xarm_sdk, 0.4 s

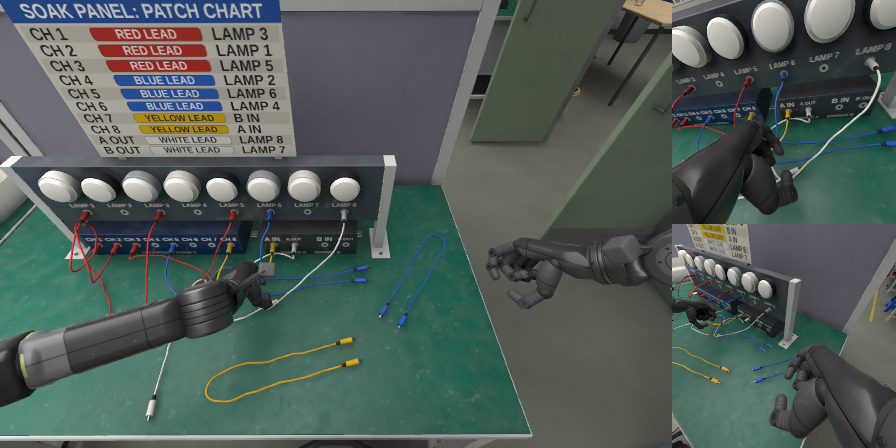R 346 -276 1027, -20 47 -86, 95 31 -6, 13, tips 17 27 106, 17 67 108, 6 43 74, -10 40 66, -21 39 60. L 426 151 886, 15 -37 -92, -92 -39 1, 12, tips 17 -28 106, 18 -66 108, 7 -43 74, -10 -40 66, -22 -39 60. Base. Head 0 47. Camera 70 -1 1485, 68 0 -73, 0 -100 0
right.set_servo_cartesian([345.8, -275.8, 1027.5, -176.3, -30.3, 106.0])
right.set_gripper_position(114)
right.move_thumb(17.4, 27.3, 106.0)
right.move_index(17.2, 66.9, 108.0)
right.move_middle(6.3, 43.5, 74.1)
right.move_ring(-10.0, 39.9, 66.0)
right.move_little(-21.2, 38.7, 60.0)
left.set_servo_cartesian([425.5, 151.3, 886.0, 179.6, -23.7, -66.6])
left.set_gripper_position(108)
left.move_thumb(16.9, -27.6, 106.4)
left.move_index(17.6, -66.3, 107.7)
left.move_middle(6.6, -43.4, 74.3)
left.move_ring(-9.7, -40.1, 66.2)
left.move_little(-21.6, -39.2, 59.8)
base.move(0.0, 0.0, 0.0)
head.move(0.0, 47.0)

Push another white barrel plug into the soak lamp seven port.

right.set_servo_cartesian([345.9, -275.7, 1027.5, -176.3, -30.4, 106.0])
right.set_gripper_position(117)
right.move_index(17.3, 67.0, 107.9)
right.move_middle(6.3, 43.5, 73.8)
right.move_ring(-10.1, 39.9, 65.9)
right.move_little(-20.9, 39.2, 59.7)
left.set_servo_cartesian([428.0, 150.0, 836.2, 180.0, -23.8, -66.8])
left.set_gripper_position(112)
left.move_thumb(16.4, -27.1, 106.8)
left.move_index(17.6, -66.2, 107.7)
left.move_middle(6.6, -43.4, 73.6)
left.move_ring(-9.7, -40.1, 66.4)
left.move_little(-21.4, -39.2, 59.8)
base.move(-0.1, 0.2, 0.0)
